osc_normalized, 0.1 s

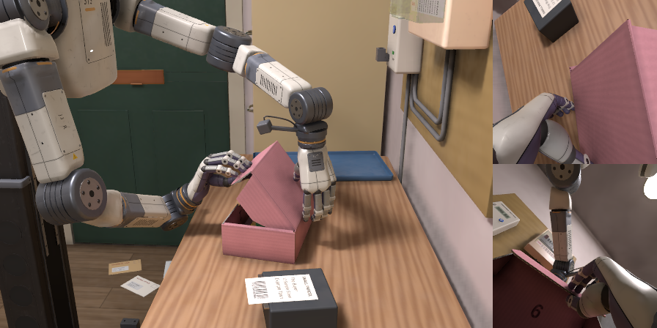R 447 -25 934, 98 -19 6, -5 3 100, 9, tips 15 38 124, 21 62 126, 4 63 127, -13 60 123, -27 54 109. L 577 -19 872, -14 58 -80, -28 76 59, 92, tips 15 8 124, 22 -98 126, 4 -100 125, -12 -102 121, -28 -101 104. Base. Camera 569 -1084 1331, -11 94 -34, 99 10 -2

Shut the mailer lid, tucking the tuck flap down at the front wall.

[-0.007, 0.002, -0.034, 0.010, 0.048, 0.006, 0.22, 0.000, -0.061, 0.000, 0.000, 0.045, -0.003, 0.000, 0.045, -0.001, 0.000, 0.041, 0.000, -0.003, 0.044, 0.003, -0.003, -0.001, -0.001, -0.012, -0.005, 0.015, -0.84, 0.000, 0.000, 0.000, -0.003, -0.007, -0.003, 0.000, 0.000, 0.000, 0.000, 0.000, 0.000, 0.000, 0.000, 0.000, 0.000, 0.000, 0.000]
